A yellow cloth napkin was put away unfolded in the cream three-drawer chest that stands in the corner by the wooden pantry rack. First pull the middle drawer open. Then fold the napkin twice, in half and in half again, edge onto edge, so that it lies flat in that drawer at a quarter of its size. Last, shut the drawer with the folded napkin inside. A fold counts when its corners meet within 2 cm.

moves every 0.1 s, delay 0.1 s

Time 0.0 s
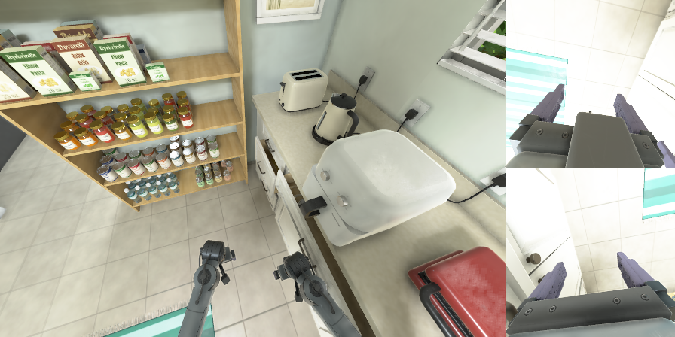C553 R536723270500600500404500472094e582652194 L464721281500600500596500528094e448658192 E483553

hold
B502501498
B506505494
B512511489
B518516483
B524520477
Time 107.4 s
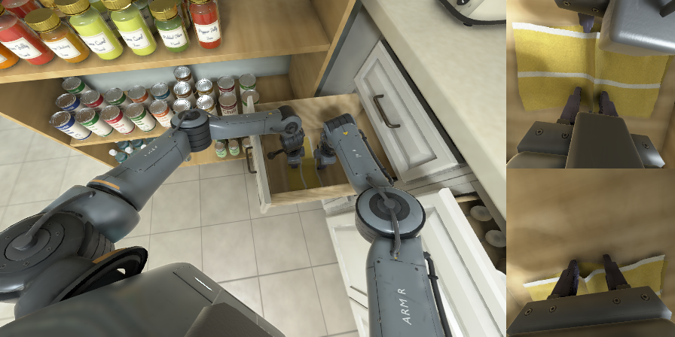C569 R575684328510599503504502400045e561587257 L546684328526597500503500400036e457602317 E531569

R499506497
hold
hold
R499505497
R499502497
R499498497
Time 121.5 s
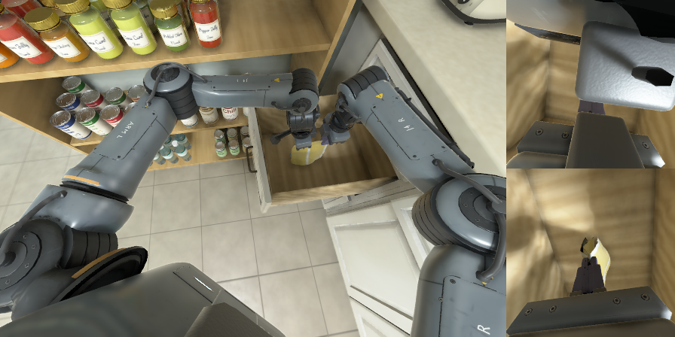C569 R568647334506599510513509401002e570561256 L545649330527596511511508401003e455575324 E531569

hold
hold
hold
hold
hold
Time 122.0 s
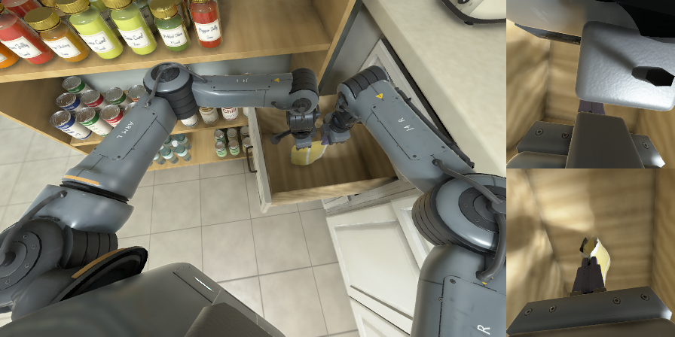C569 R568647334506599510513509401002e570561256 L545649330527596511511508401003e455575324 E531569

R499500505501500500500 L499500504502500501500
R498500510503500501500 L498500510503500501500e502494500
R497500517506500501500 L497500518506500501500e502489500
R497500524509500501500 L497500525508500501500e500489501
R496500528510500501500 L496501529510500501500
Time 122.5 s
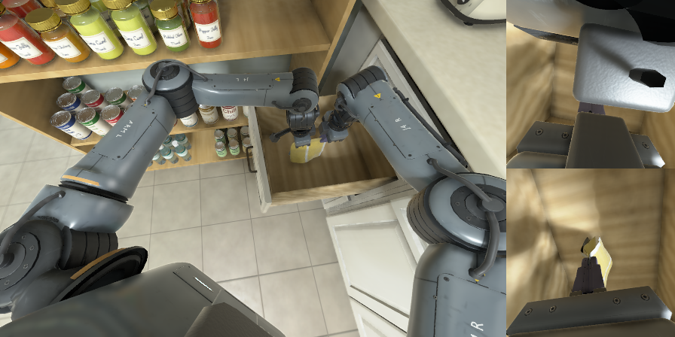C569 R567647341505598518513517402002e569563256 L545649338525595519511517402003e455572324 E531569

R496500529510500502500 L495500530511499502500
R495498531511499502500 L495498530511499502500
R496501530511499501500 L496501529510500501500
R497503524509500501500 L497503524508500501500
R497505516507500501500 L497505517506500501500
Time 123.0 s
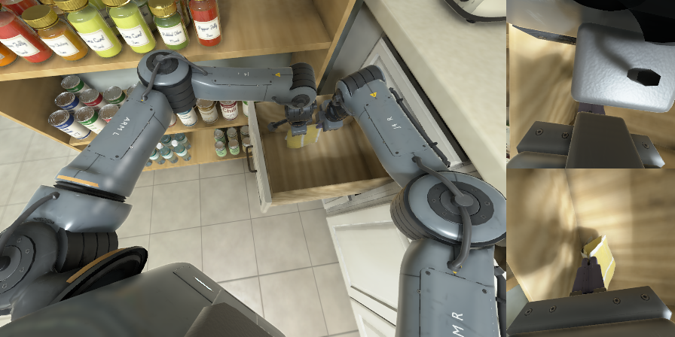C569 R565647356502593536513535407002e564567258 L542648354522590536511535407003e455570324 E531569

R499508506 L499508506
R501511497500500500500 L500511497
R502512491498500500500 L501512491499500499500
R502513487497500499500 L502512487498500499500
R502512485497500499500 L503512484496500499500
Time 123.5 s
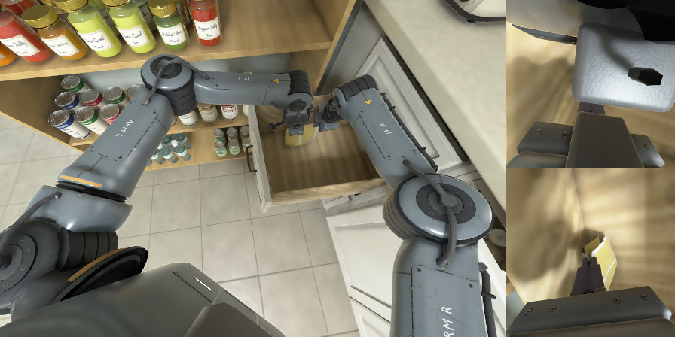C569 R565653355502593536513535407002e567570257 L542654352523590537510536407003e455573324 E531569

R503512484497500499500 L503513483496500499500
R504512482496500499500 L503512483496500499500
R503512482496500499500 L503512482496500499500
R503512482496500499500 L503512481496500499500
R503513481495500499500e506499497 L503512481496500499500
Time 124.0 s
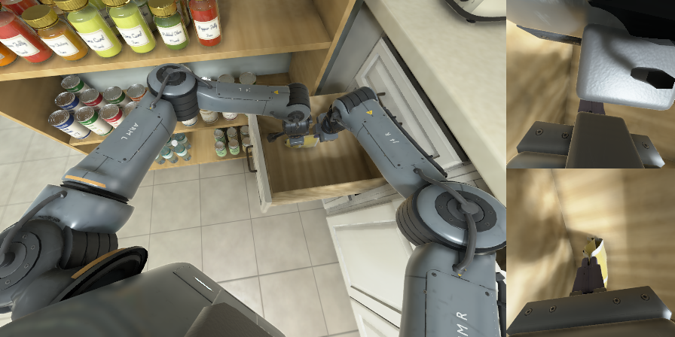C569 R566659346504595530513529405002e573571255 L544660343525592531511529405003e456578324 E531569

R503513481495500498500 L503513482495500498500
R503513482495500498500 L503513482495500498500
R503514482495501498500 L503514482495500498500
R504513482495501498500 L504512482495501498500
R504513482495500498500 L503513481495501498500
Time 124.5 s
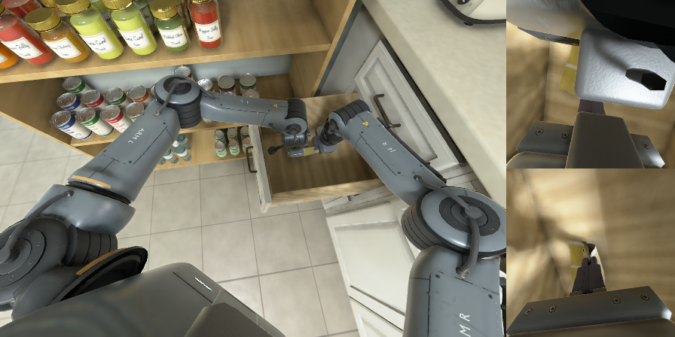C569 R568667336507597521513520403002e575573253 L546669333528594522512519403003e456584323 E531569

R503513482495500498500 L503513482495500498500
R503513483495500498500 L503513483495500498500
R503513483495500498500 L503512483496500498500
R503512485496500499500 L503512485496500499500
R503511487496500499500 L503511487496500499500
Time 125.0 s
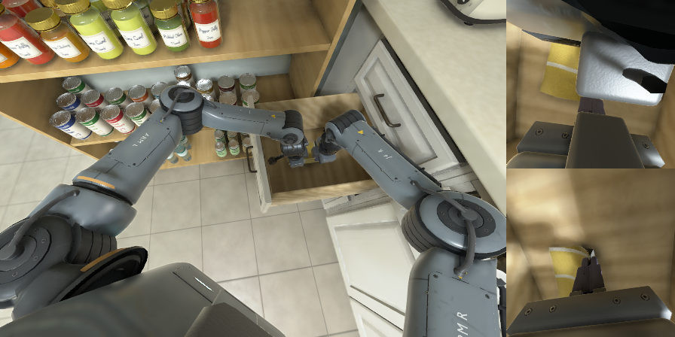C569 R570675326511599511513510401002e577576252 L547677322531594513511510401003e456590322 E531569

R503508491 L502507491
R501505495499500500500 L500505495499500500500
R500502498499500500500 L500503498
hold
hold
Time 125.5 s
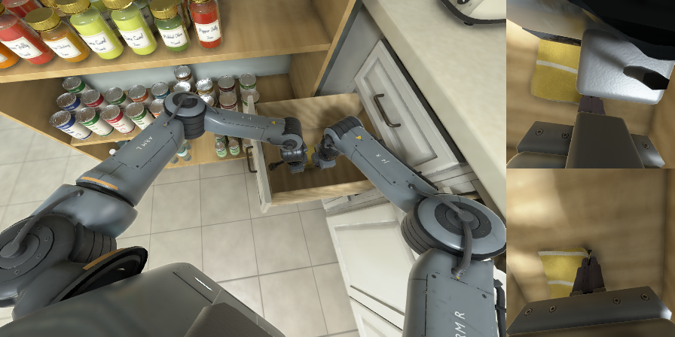C569 R570678323511599509513507401002e577577252 L548679319531594510511507401003e456592321 E531569

hold
hold
R500500500500500500526 L500500499500500500525
R500501499 L500500499499500500500
R501501499499500500500 L500500499
R501500499498500500500 L500500499499500500500
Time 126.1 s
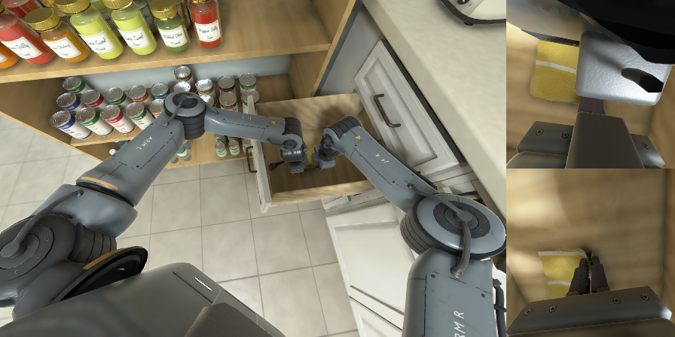C569 R571678323511599508513506401024e577577252 L548679319531595509511506401018e456592321 E531569

R500500499498500500500 L500500498498500500500
R500501498498500499500 L500500498498500499500
R500502494497500499500 L501501495497500499500
R501503490495500500500 L501501490495500499500
R502504487494500499500 L502501486493500499500
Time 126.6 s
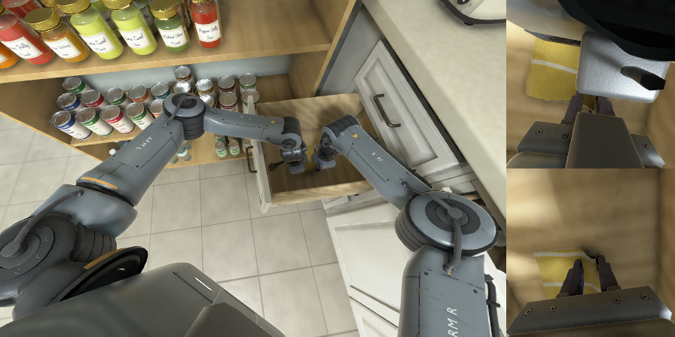C569 R571678320512599502513501401028e575578253 L548679316532595504511500401028e455593321 E531569

R502504485493500499500 L503501485493500499500
R502503485493500499500 L502500486493500499500
R502499487493500499500 L502497487493500500500
R501490492495500500500 L501490492
R501483499498500501500 L501483498498500501500
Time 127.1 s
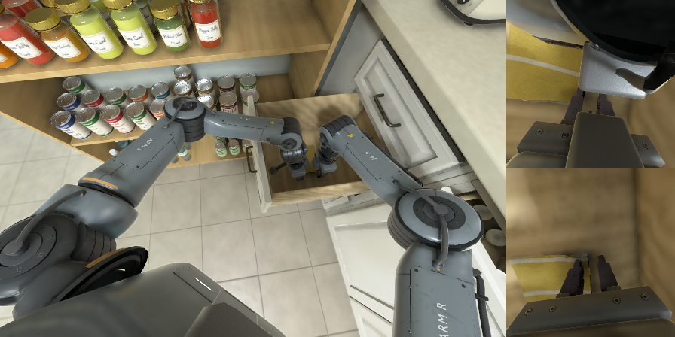C569 R572678313513599490513489402028e573578255 L549678309533594493511489401028e455594321 E531569

R503482508502500501500 L500483508501500501500
R502485517505500502500 L498486516505500502500
R503491526508500503500 L496492524508500503500
R504496530509500503500 L496496530510500503500
R504498526508500502500 L496498526508500502500
